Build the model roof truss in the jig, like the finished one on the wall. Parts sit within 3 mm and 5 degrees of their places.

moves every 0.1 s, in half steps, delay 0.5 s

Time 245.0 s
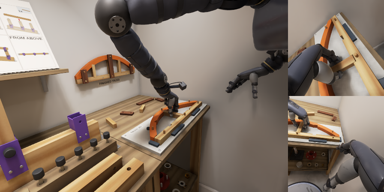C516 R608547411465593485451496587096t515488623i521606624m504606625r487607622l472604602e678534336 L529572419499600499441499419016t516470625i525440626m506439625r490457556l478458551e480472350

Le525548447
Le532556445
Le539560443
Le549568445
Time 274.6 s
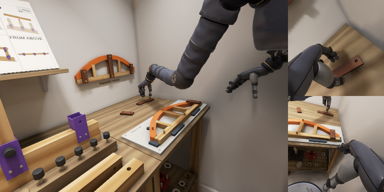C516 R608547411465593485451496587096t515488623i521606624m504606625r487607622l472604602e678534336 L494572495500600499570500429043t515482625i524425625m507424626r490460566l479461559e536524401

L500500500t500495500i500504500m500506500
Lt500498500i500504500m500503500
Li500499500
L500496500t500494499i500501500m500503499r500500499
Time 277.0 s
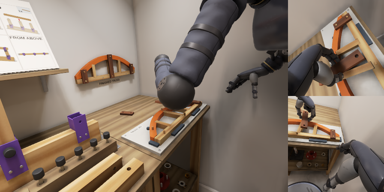C516 R608547411465593485451496587096t515488623i521606624m504606625r487607622l472604602e678534336 L529560424486598484444478420028t515475624i524433625m506433626r490458556l478459551e515520337

L497508497501500496500
L496514493
L494512492501500496500
L494504492501500496500
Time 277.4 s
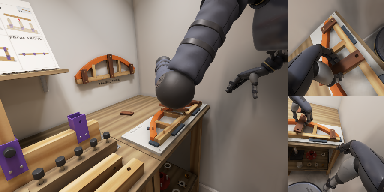C516 R608547411465593485451496587096t515488623i521606624m504606625r487607622l472604602e678534336 L530561421486597482438477425028t515475624i524433625m506433626r490457556l478458551e515519336

L494500492512500490500
L496502493525500482500
L496506493525500482500
L496508496518500487500
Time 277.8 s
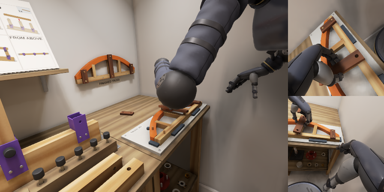C516 R608547411465593485451496587096t515488623i521606624m504606625r487607622l472604602e678534336 L529564420489598483437480425028t515475624i524433625m506433626r490457556l478458551e515519334

L499514499
L501516501501500499500
L501510501
hold
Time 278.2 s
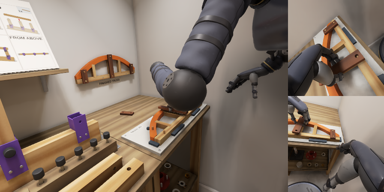C516 R608547411465593485451496587096t515488623i521606624m504606625r487607622l472604602e678534336 L529564419499600497436497423028t515475624i524433625m506433626r490457556l478458551e520517326

hold
L500500500t500494499i499503499m500504499
Lt501500500i500501500m500501500
L500498500t500501500i500498500m500498500
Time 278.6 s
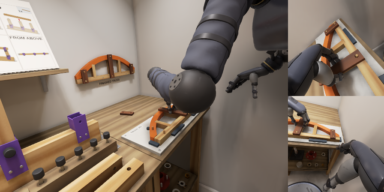C516 R608547411465593485451496587096t515488623i521606624m504606625r487607622l472604602e678534336 L529567419502600500436502423028t515475624i524433625m506433626r490457556l478458551e521518325

L500492500t500502500i500497500m500497500
L499472501t500503500i500496500m500496500
L490454505500498500500t500508500i500492500m500491500r500501502l500501501
L455458516500492500500i500491500m500490500r501504504l501502505e479494516
L420470530500486500500r500501505l500501504e470496532
L399488540500484500500m500497499r500501503l501502504e465498544
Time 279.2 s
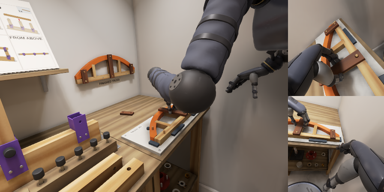C516 R608547411465593485451496587096t515488623i521606624m504606625r487607622l472604602e678534336 L529566419502600500436502423031t515477624i524431626m506432626r490457556l478458551e521518325

L391504543499482501500r500499505l501501504
L388508543499480501500l501501504
L388508543500480503500
L391508543500480503500r500500502l500500502
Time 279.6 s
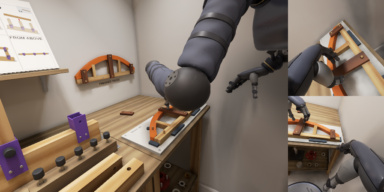C516 R608547411465593485451496587096t515488623i521606624m504606625r487607622l472604602e678534336 L522558421502600501439502421047t515484624i524423625m506422626r490459558l478460553e516516328

L391510543500480503500
L397520540500482503500r500501501
L408532534500484503500r500501501
L432536526500488503500
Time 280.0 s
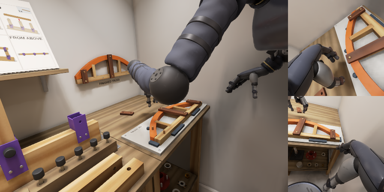C516 R608547411465593485451496587096t515488623i521606624m504606625r487607622l472604602e678534336 L495559432502600500453501412050t515486624i524421625m506421625r490459564l479461559e508515339

L457532517500492503500
L482520508
L496506502
hold
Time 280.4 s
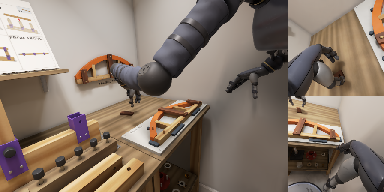C516 R608547411465593485451496587096t515488623i521606624m504606625r487607622l472604602e678534336 L474562440501600500464500407050t515486624i524421625m506421625r490459565l479461560e502513353

hold
L501520501t500496500i500504500m500504500
L501540501t500495500i500505500m500505500
L500540500i500505500
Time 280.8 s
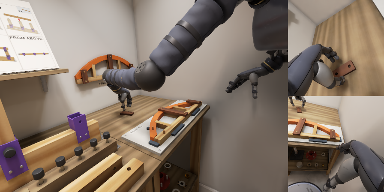C516 R608547411465593485451496587096t515488623i521606624m504606625r487607622l472604602e678534336 L466568443500600500469500405050t515486624i524421625m506421625r490460566l479461560e501513358

L501528499t500496500i500505500m500505500
L500514500t500496500i500505500m500505500
Lt499496500i500505500
Lt499496500i500505500m500505500
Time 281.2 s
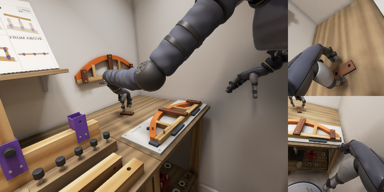C516 R608547411465593485451496587096t515488623i521606624m504606625r487607622l472604602e678534336 L466572443500600500469500405044t515483624i524424625m506424625r490460566l479461560e502514359

Lt500495500i500505500m500505500
Lt500495500i500505500
Lt500499500i500503500m500502500
L500498500t500495498i500502499
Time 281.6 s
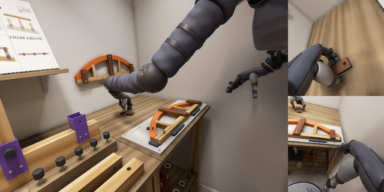C516 R608547411465593485451496587096t515488623i521606624m504606625r487607622l472604602e678534336 L466576443500600500469500405034t515479625i524430625m506430625r490460566l479461560e503515361

L500476500t500490498i499504499m500503499r500500498l500500498
L503448497t501486497i499505498m500505498r500500497l501500497
L513428480499502501500t501488498
L527424457496506502500t501488498i499507499m500506498r500500497l501499497
